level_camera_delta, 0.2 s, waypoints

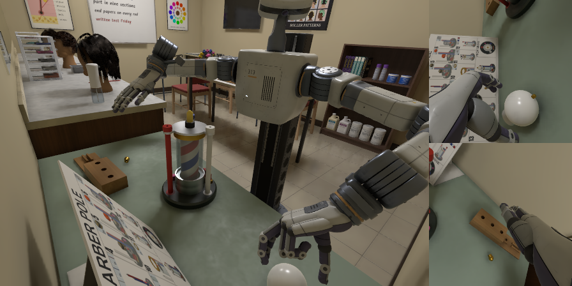R -228 247 752, 0 100 0, -66 0 -75, 29, tips 55 104 74, 27 143 97, 4 153 102, -18 144 98, -40 123 85. L 165 376 270, -14 92 -36, 93 -1 -37, 87, tips 15 4 124, 23 -98 125, 6 -98 125, -10 -40 66, -21 -39 59. Base. Camera 470, 2 44 90, 100 -5 0

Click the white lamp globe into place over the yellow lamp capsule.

R500500499500500500499t501500499i500500500m500500500r500500500 L500509500499501501500t500500500i500500500m500500500r500500500l500500499
